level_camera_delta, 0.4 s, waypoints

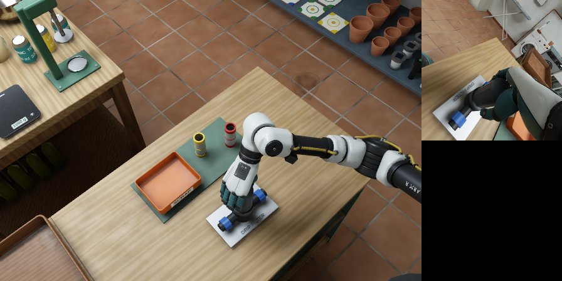R 42 1021 456, 1 100 1, -53 1 -85, 62, tips 15 9 125, 21 85 126, 4 85 126, -13 83 121, -28 86 110. Base. Camera 2012, -4 84 53, 100 5 0

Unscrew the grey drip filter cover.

R500499498500584501499t500501500i500499500m500500500r500501500l500499500 B500500500
